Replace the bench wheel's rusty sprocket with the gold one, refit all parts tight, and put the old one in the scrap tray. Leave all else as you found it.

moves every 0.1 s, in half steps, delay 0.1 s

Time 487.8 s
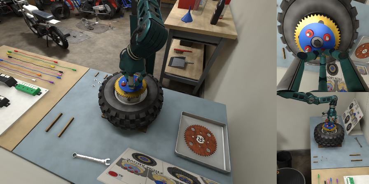C550 R495598343500600500580500440008t500489652i511506652m490506653e507525397

R501500498500482500500t500499500
R501500498500468500500t500499500i501500500m498501500
R501500498500440500500t500499500i501501500m498501500
R500502500500412500500t500496499i503502499m496503499
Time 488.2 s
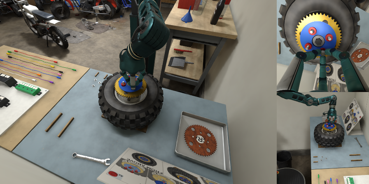C550 R495597343500600500590500457012t500486653i513508653m488507653e507530399

R500502503500398500500t500494499i506503499m495503499
R500502503500394500500
R499500502500392500500i502501500
R499500502500394500500i500500501
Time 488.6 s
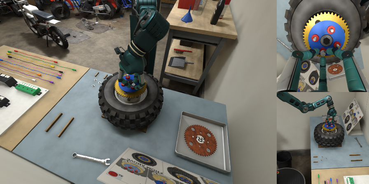C550 R496598343500600501594499533024t500480652i518511652m483510652e508546412

R499500502498394499500t500500501
R499500502498396499500
R499500502499418502500t500501500
R497500500499444502500
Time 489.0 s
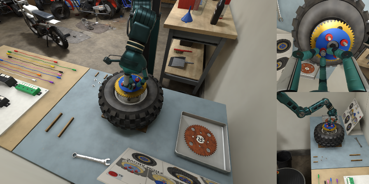C550 R495597343500600500544500590024t500479653i518510653m483510652e504555422

R498502499498468499500
R500502500501484498500
hold
R499500502500498500500
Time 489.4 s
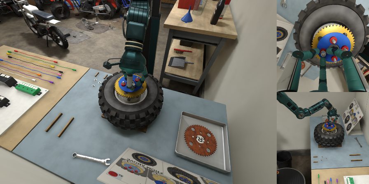C550 R495597343500600500523500597024t500480652i518510653m483510652e502556424

hold
hold
R500500500500502500500t500501500i498499500
R500500500500504500500t500505500i495497500m503498501
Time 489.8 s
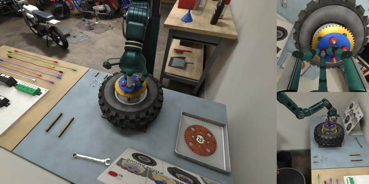C550 R495598343500600500523500597024t500480652i518510653m483510652e502556424

R501498498500506500500
R501498498500506500500t500505500i495497500m504498500
R500500500500504500500t500505500i495497500m505497500
R500500500500504500500t500505500i495497500m505497500
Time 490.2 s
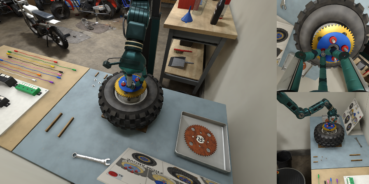C550 R495597343500600500526500596014t500486652i513507653m486508653e502556424

R500500500500512500500t500505500i500500499m501500500
R502502501500526500500t500506496i490494494m510495494
R502502501501560498500t500513492i481489487m519489487
R502502501501592498500t500517489i476486484m522487484
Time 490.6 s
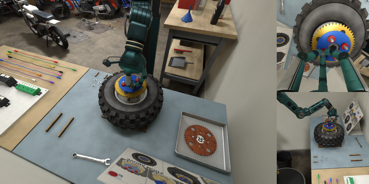C550 R495598343500600500542500591009t500488653i511507653m488507652e503556423

R500500500500606500500t500518489i476486483m523487484
R501498498500610503500
R501498498500610503500
R501498498502610501500
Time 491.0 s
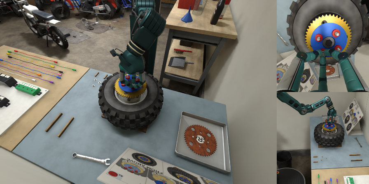C550 R495598343501600500594499533007t500489652i510506652m489506652e507549416

R503498497502608501500
R503498497500602500500
R501498498500580500500
R500496497500554500500
